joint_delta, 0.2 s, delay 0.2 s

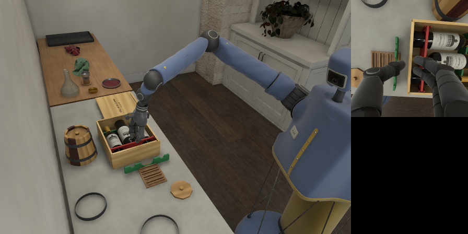R joints 119 29 -124 85 -63 19 -145, 939 -216 190, 19 6 -98, 37 -93 2, 19, tips 0 -22 177, 15 20 178, -15 20 178. Torso joints 619. Base. Camera 887 858 1101, -12 -80 -59, -99 11 5

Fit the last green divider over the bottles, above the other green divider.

R455367470415427523522499t500500500i500500500m500500500 B500500500
